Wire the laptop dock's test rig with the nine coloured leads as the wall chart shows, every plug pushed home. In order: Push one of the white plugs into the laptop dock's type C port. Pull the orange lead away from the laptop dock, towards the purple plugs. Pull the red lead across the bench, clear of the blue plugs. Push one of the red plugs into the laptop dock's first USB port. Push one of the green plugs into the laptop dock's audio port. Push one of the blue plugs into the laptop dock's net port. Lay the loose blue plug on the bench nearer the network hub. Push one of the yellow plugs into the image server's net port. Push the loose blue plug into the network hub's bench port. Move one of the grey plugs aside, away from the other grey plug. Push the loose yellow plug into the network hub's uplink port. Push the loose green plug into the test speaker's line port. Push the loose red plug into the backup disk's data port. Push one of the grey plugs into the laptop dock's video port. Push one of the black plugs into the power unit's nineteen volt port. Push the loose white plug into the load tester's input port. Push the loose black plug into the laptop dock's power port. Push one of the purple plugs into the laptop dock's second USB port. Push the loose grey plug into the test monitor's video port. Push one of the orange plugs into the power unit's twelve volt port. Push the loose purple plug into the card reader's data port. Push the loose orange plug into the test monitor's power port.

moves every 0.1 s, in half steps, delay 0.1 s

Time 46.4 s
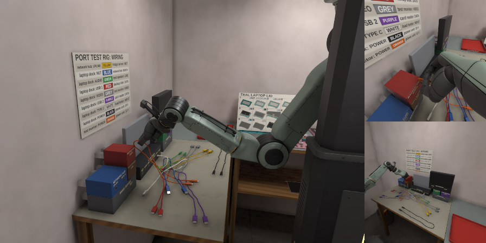C515 R460586474439579503505500600000t523547629i525562631m508554576r486552567e576577435

R498492499
R496482500501500503500
R490464502500500504500
R485448504499500506500
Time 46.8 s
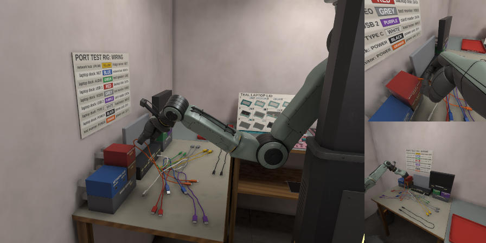C515 R459582474438578503505500600000t523547629i525562631m508554576r486552567e575576436

R480428506500500509500
R475414507500500511500
R476412505500500509500
R478418506501500507500
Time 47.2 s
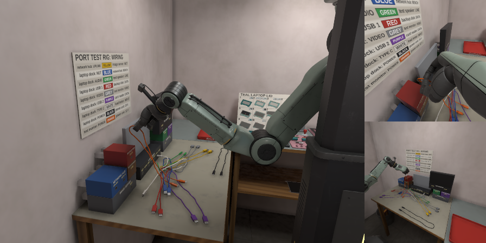C515 R455566476433574503505500600000t523547629i525562631m508554576r486552567e567571437

R481432503501500507500
R486448502
R490464502501498503500
R495480502499500502500
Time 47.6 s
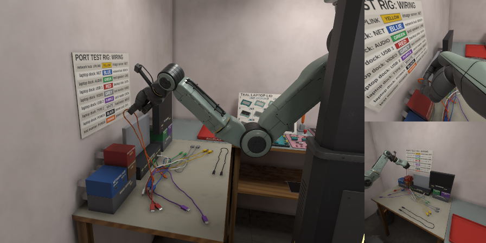C515 R451553477430571504505500600000t523547629i525562631m508554576r486552567e561566438

R497490501499500502500
R500496500
hold
hold
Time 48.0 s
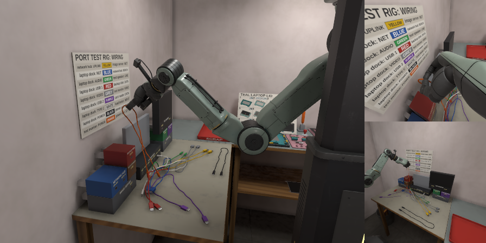C515 R450551477429571503504500600000t523547629i525562631m508554576r486552567e560566438

hold
hold
hold
hold
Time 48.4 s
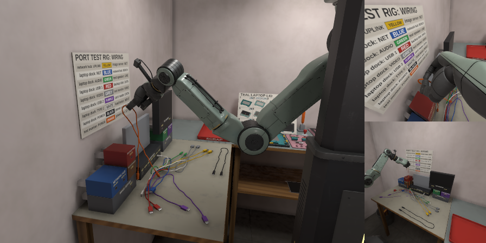C515 R450551477429571503504500600000t523547629i525562631m508554576r486552567e561566438

hold
hold
hold
hold
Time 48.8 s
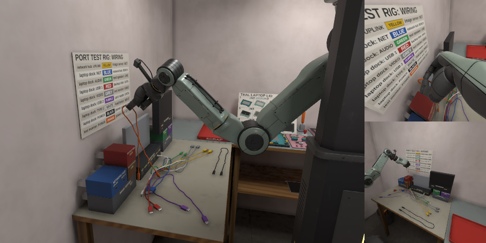C515 R450551477429571503504500600000t523547629i525562631m508554576r486552567e561566438

hold
hold
hold
hold
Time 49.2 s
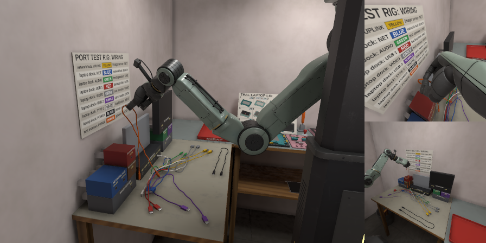C515 R450551477429571503504500600000t523547629i525562631m508554576r486552567e561566438

hold
hold
hold
R503492499
R503484499501500503500
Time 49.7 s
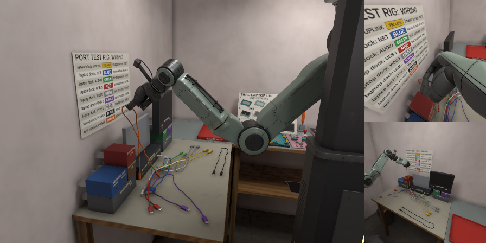C515 R450551477429571503504500600000t523547629i525562631m508554576r486552567e560566438

R504468500500498504500
R508452501499496506500
R510434502500496509500
R514424502500494509500
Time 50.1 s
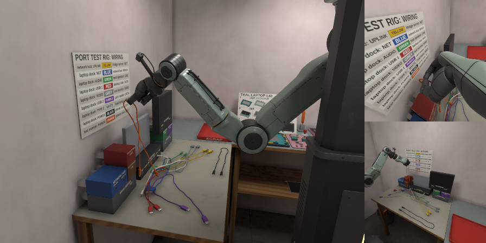C515 R451542477427568502503500600000t523547629i525562631m508554576r486552567e559564438

R520420500500490511500
R528426495500486511500
R543446491500480511500
R558466486499472508500
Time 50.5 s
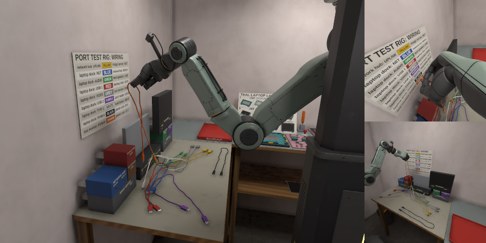C515 R456526476421562495494500600000t523547629i525562631m508554576r486552567e558563441

R577482479497462507500
R591490472496456509500
R596496470496454509500
R592498470497454507500
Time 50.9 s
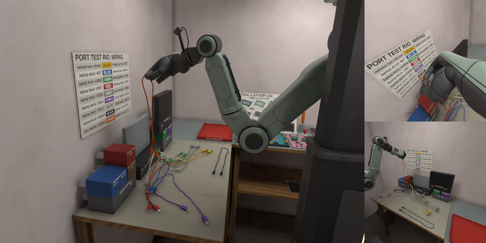C515 R474522470422556472466500594000t523547629i525561631m508554576r486552567e570571449

R589504467498454505500
R588514464496454505500
R587522462494452504500
R589526461495452502500
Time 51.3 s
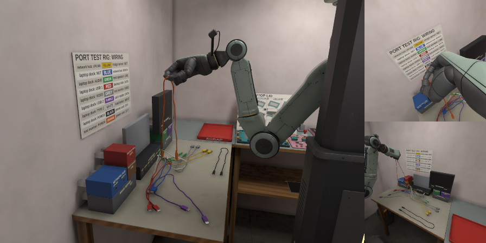C515 R496524460436552443434499575000t523547629i525561631m508554576r486552567e584578455

R587528462495454502500
R580528461495456502500
R573526464496460500500
R563522471496464500500
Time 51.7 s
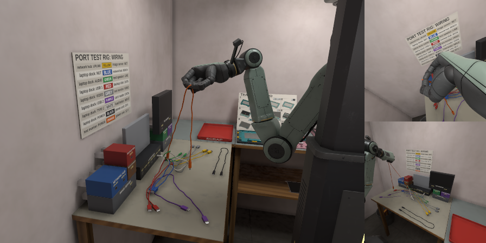C515 R513529451453549427415499553000t523547629i525561630m508554576r486552567e597583456

R550516476496470500500
R539514482496478498500
R527510488498484499500
R517508492498488499500
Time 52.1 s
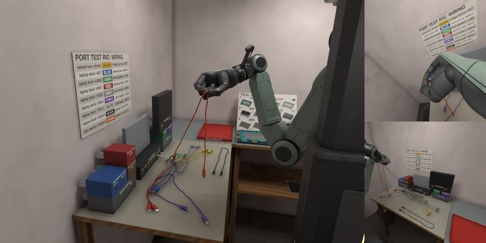C515 R524532446468547418407500536000t523547629i525561630m508554576r486552567e602585455

R509504495
hold
R503500499500498500500
hold
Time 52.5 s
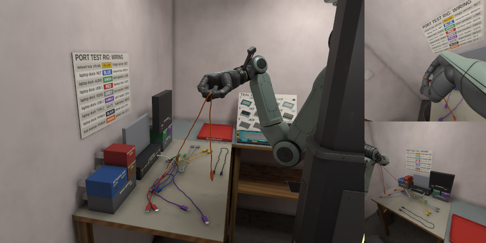C515 R526533445471547417406500533000t523547629i525561630m508554576r486552567e603585455

hold
hold
hold
hold
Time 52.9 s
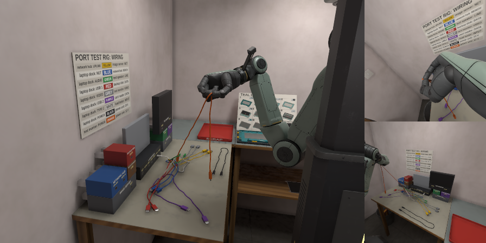C515 R526533445472547416405500532000t523547629i525561630m508554576r486552567e603585455

R500498500
hold
hold
hold
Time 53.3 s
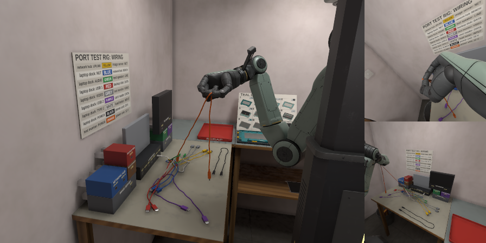C515 R526533445472547416405500532000t523547629i525561630m508554576r486552567e603585456

hold
hold
hold
R500500500
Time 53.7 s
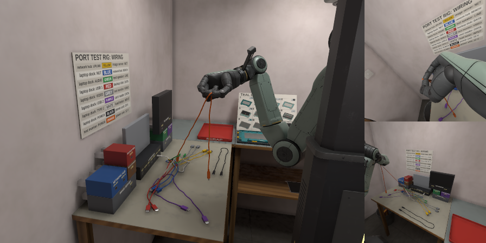C515 R526533445472547416405500532000t523547629i525561630m508554576r486552567e603585456

hold
hold
hold
hold
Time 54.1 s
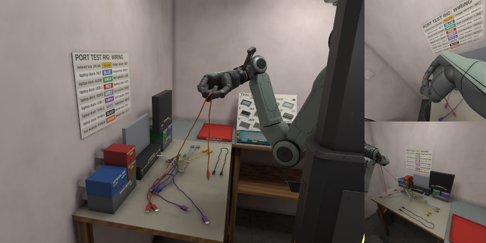C515 R526533445472547416405500532000t523547629i525561630m508554576r486552567e603585455

R500500500
R498504505502502501500
R493510512503504499500
R487518525503506497500
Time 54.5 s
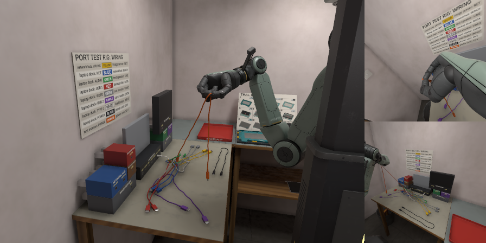C515 R525534447470548417406500534000t523547629i525561630m508554576r486552567e603585455

R479528537505510498500
R472538553510514498500
R465548565511516496500
R457556577511518494500
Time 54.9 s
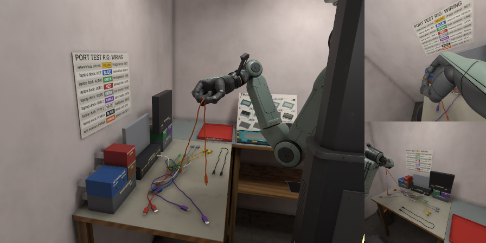C515 R519543458464553423409500542000t523547629i525561630m508554576r486552567e604585455

R456560585514522493500
R459552589514524493500
R462542591513524495500
R465528594511528494500
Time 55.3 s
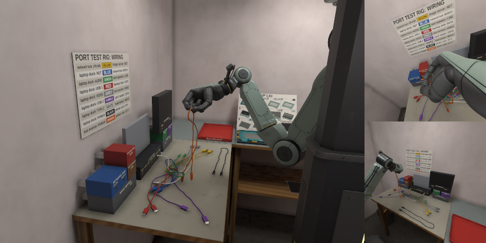C515 R509555478456561434417500556000t523547629i525561630m508554576r486552567e603584457

R468520602510532493500
R470512609510532493500
R471510612510534493500
R475508611510534493500
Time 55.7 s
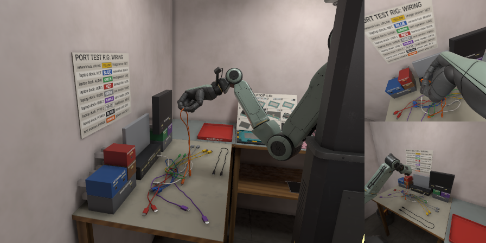C515 R501559505445568452434500575000t523547629i525561630m508554576r486552567e598581464

R481504612508530492500
R487502614505528493500
R491500616504528495500
R494498618506528496500
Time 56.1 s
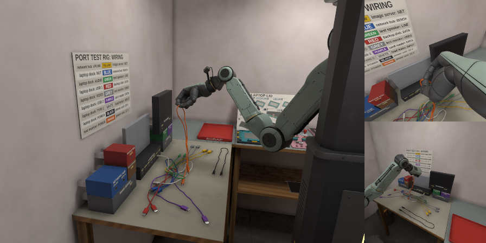C515 R498560527441572463448501585000t523547629i525561630m508554576r486552567e593576473

R499494616504528495500
R506488610503528497500
R514484602503526499500
R521480590503522499500
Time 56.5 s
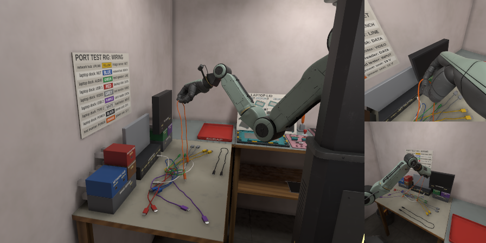C515 R500557555437574477467501594000t523547629i525561630m508554576r486552567e590569482

R523478576502520501500
R521480562502518501500
R517484547502512501500
R512488533503508499500
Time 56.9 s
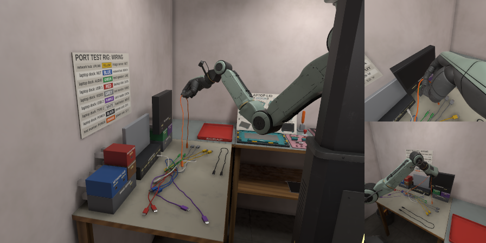C515 R504554566434574484476500597000t523547629i525561630m508554576r486552567e590565488

R506494520501506498500
R503496508
hold
hold
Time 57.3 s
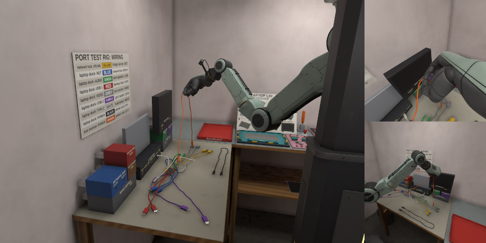C515 R505553569435574486479500598000t523547629i525561630m508554576r486552567e590564490

hold
hold
hold
hold
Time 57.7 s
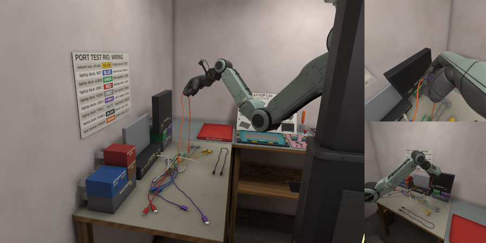C515 R505553569435574486479500598000t523547629i525561630m508554576r486552567e590564490

hold
hold
hold
hold
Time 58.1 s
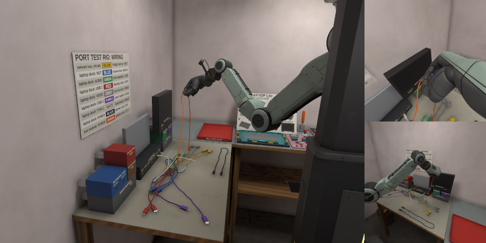C515 R505553569435574486479500598000t523547629i525561630m508554576r486552567e590564490

hold
hold
hold
hold
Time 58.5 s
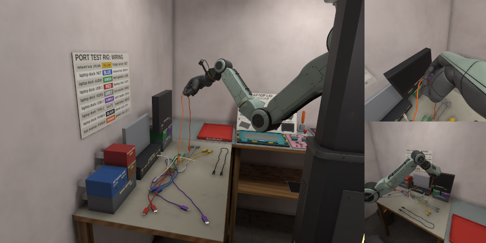C515 R505553569435574486479500598000t523547629i525561630m508554576r486552567e590564490

hold
hold
hold
hold
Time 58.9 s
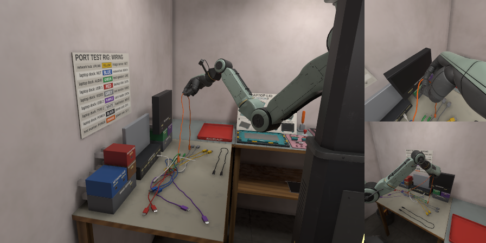C515 R505553569435574486479500598000t523547629i525561630m508554576r486552567e590564490

hold
hold
hold
hold
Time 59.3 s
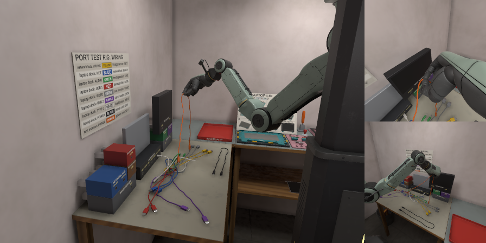C515 R505553569435574486479500598000t523547629i525561630m508554576r486552567e590564490

hold
hold
hold
hold
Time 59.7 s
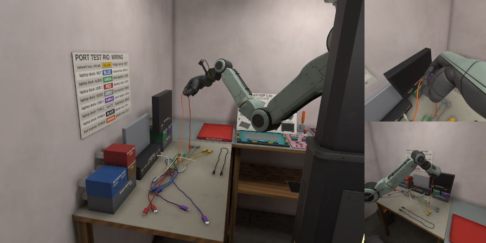C515 R505553569435574486479500598000t523547629i525561630m508554576r486552567e590564490

hold
hold
hold
hold
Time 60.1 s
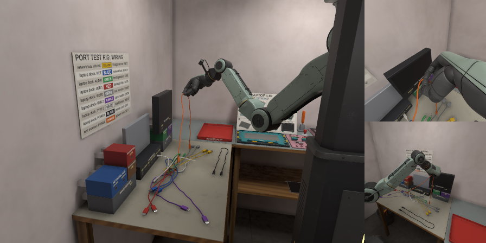C515 R505553569435574486479500598000t523547629i525561630m508554576r486552567e590564490

hold
hold
hold
hold
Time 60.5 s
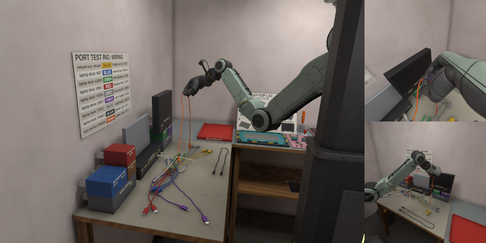C515 R505553569435574486479500598000t523547629i525561630m508554576r486552567e590564490

hold
hold
hold
hold
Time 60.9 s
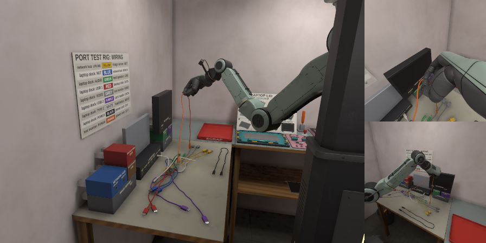C515 R505553569435574486479500598000t523547629i525561630m508554576r486552567e590564490

R499500493
R499500482499496502500
R498500464499492502500
R497500448499490502500
R492500429498486504500
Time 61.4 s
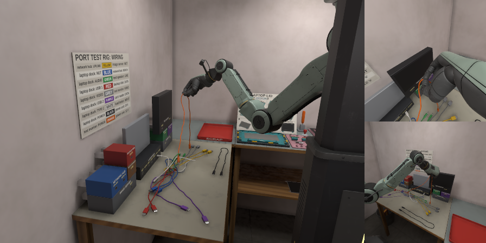C515 R504553563434574483475500597000t523547629i525561630m508554576r486552567e591567486

R492500414498482505500
R491500400498478505500
R490500389498476505500
R490492389497476507500
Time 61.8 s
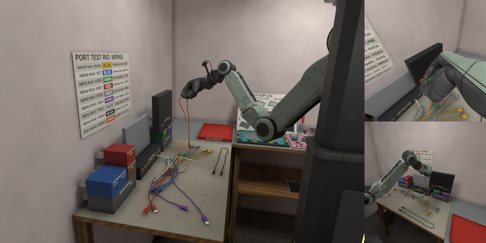C515 R502553543435571474462499593000t523547629i525561630m508554576r486552567e593573477

R491484391494476508500
R494474395494476508500
R494468395493474510500
R495462393492474509500
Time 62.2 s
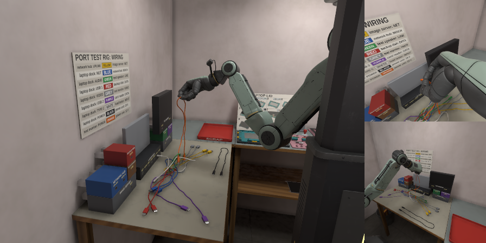C515 R500549518436566461447499585000t523547629i525561630m508554576r486552567e594577470

R495460397490476509500
R496454415492480509500
R499446434492482509500
R502428451490484509500
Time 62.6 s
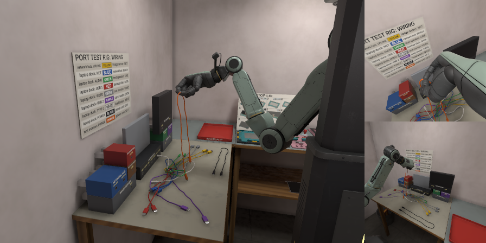C515 R500539497438559448435499576000t523547629i525561630m508554576r486552567e592577468

R504414460490486509500
R504412467492486509500
R503422473492488508500
R503434479493492506500
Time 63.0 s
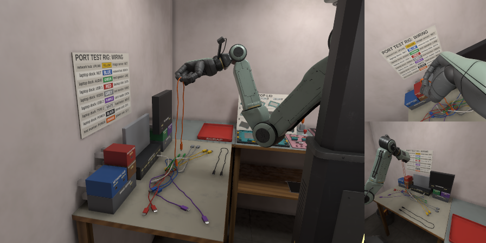C515 R500519488441551437427499568000t523547629i525561630m508554576r486552567e585570476

R503448484494494504500
R501466487494494504500
R501480494
R502490496
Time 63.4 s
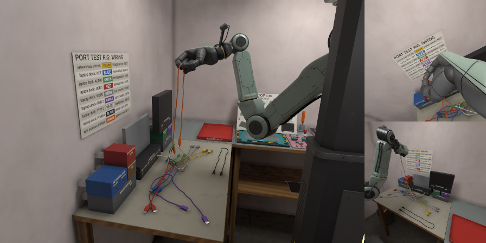C515 R501511485442547434425500566000t523547629i525561630m508554576r486552567e582567479

hold
hold
hold
hold
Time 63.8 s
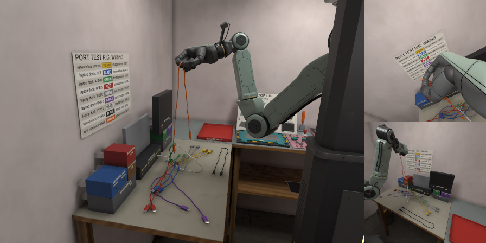C515 R501510484442547433425500566000t523547629i525561630m508554576r486552567e582566480

hold
hold
hold
hold
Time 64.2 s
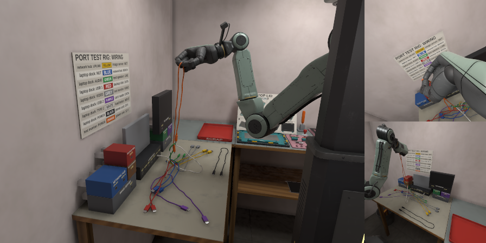C515 R501510484442547433425500566000t523547629i525561630m508554576r486552567e582566480

hold
hold
hold
hold
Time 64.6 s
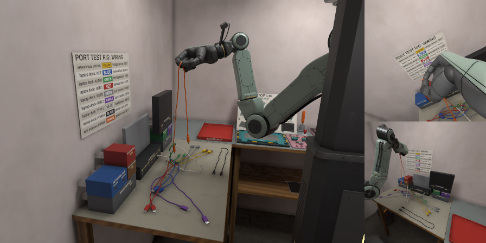C515 R501510484442547433425500566000t523547629i525561630m508554576r486552567e582566480

hold
hold
hold
hold
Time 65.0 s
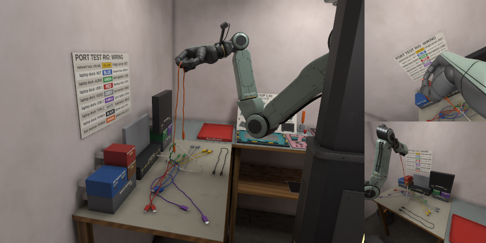C515 R501510484442547433425500566000t523547629i525561630m508554576r486552567e582566480

hold
hold
hold
hold
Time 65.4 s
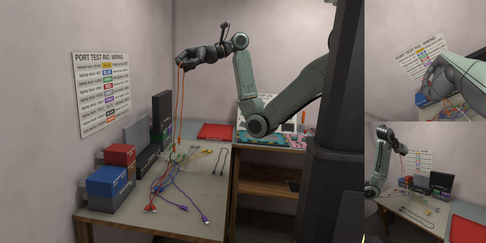C515 R501510484442547433425500566000t523547629i525561630m508554576r486552567e582566480

hold
hold
hold
hold
